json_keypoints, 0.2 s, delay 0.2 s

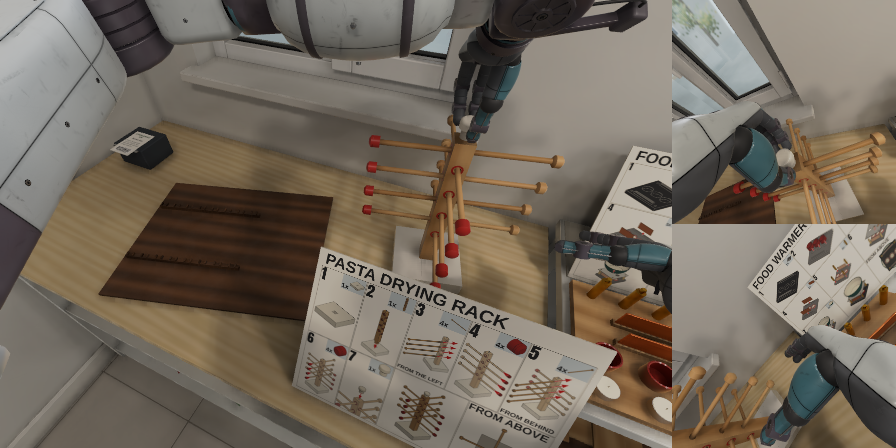R 655 -281 237, 45 81 -38, 67 -58 -46, 119, tips 22 -13 152, 30 130 154, 6 130 155. L 720 -50 398, 1 -2 -100, -97 -24 0, 30, tips 22 -33 153, 34 -83 155, 9 -83 155. Base. Head 17 48. Camera 189 23 686, 64 19 -74, 29 -96 0
{"right": {"points": [601.2, -378.6, 282.5, 608.3, -240.8, 268.9, 701.6, -322.0, 205.3], "thumb": [21.7, -13.4, 151.6], "index": [29.8, 129.7, 153.5], "middle": [6.0, 130.1, 154.7]}, "left": {"points": [718.5, -47.6, 518.3, 695.6, -56.4, 398.2, 743.8, -44.5, 398.4], "thumb": [21.7, -32.8, 153.5], "index": [33.9, -82.7, 154.6], "middle": [9.1, -83.1, 154.8]}, "base": [0.0, 0.0, 0.000], "head": [0.291, 0.835]}

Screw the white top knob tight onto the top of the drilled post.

{"right": {"points": [601.1, -379.0, 282.2, 608.4, -241.3, 268.3, 701.2, -322.2, 205.0], "thumb": [22.0, -13.5, 151.7], "index": [29.7, 129.9, 153.8], "middle": [6.1, 129.7, 154.5]}, "left": {"points": [717.3, -54.6, 518.5, 711.7, -67.4, 398.3, 728.3, -40.3, 398.8], "thumb": [22.4, -41.0, 152.2], "index": [33.1, -78.1, 154.0], "middle": [9.1, -78.5, 153.7]}}
